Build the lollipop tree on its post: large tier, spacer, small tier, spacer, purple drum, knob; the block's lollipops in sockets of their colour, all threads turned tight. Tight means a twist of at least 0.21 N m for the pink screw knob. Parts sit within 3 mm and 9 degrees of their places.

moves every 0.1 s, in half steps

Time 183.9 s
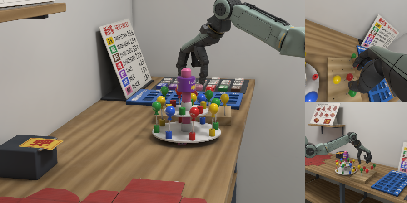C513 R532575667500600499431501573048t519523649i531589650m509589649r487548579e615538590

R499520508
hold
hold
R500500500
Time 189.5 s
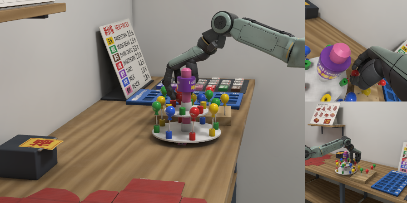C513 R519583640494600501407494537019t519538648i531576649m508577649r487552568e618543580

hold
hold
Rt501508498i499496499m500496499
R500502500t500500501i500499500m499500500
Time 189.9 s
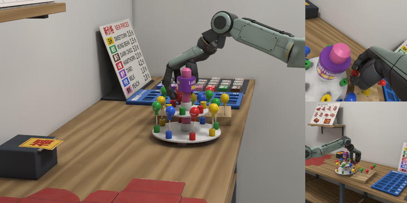C513 R519583640494600501407494537020t520538648i531576650m508577650r487552568e618543580

Rt500499500i500501500m500501500
hold
Rt500500499i500501500m500501500
R500498500t500499500i500502500m500501500
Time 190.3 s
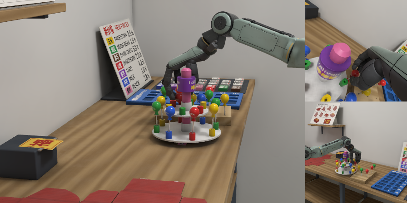C513 R519583640494600501407494537023t519536648i531578650m508579650r487552568e619543580

R500482500t500495500i500506500m500505500r500500501
R500468502t500489501i500509500m500510500r500498505
R507464513t500488501i500509500r500499506
R518468525502500502500r500499506
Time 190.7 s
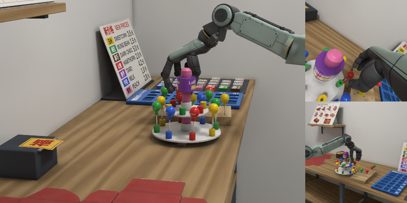C513 R520577642494600502407494537043t519525649i531587650m508588650r487551573e618543581

R536474549502498504500i500503500m501502500r500499506
R551484570502496506500r500498505
R558490583503494510500r500498504
R563494587505492512500r500499503
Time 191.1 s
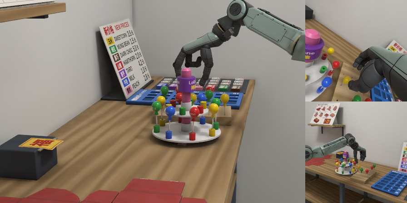C513 R530574656488599503407488534047t519523649i531589650m508589650r487549578e622542586

R565498587505494512500
R562502585505494510500
R552508574505496508500
R544514560504498506500
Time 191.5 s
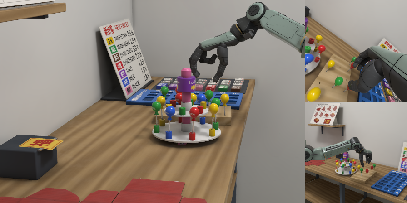C513 R543574674480598506407479529047t519523649i531589650m508589650r487548580e628541594

R527520536
R511520517
R502514504
hold
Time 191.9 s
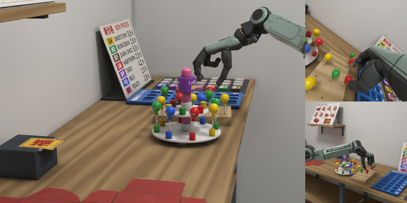C513 R547578680478597507407477528047t519523649i531589650m508589650r487548580e629540597

hold
hold
R500510498t500502500i500499500m500499500
R500522498t500506500i500496500m500495500
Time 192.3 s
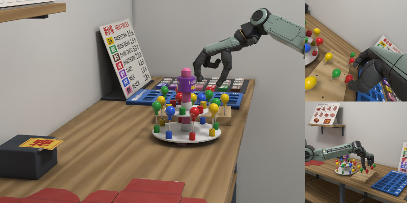C513 R547579679478597507407477528047t519523649i531589650m508589650r487548580e629540596

R500532498t500509500i500492500m500492500
R500534500t500511500i500490500m500489500
R502528500t500503500i500496500m500496500
R502520500t501508498i499497499m499496499r500500498
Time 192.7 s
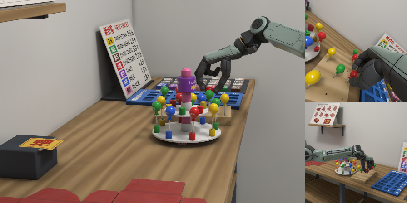C513 R547586679479597507407478528028t519533649i531580650m508580650r487548580e629541596

Rt500499500i500499500m500499500r499500500
Rt500503500i500496500m500496500r500500501
Rt500496501i500497501m500501501r500500501
Ri500496500
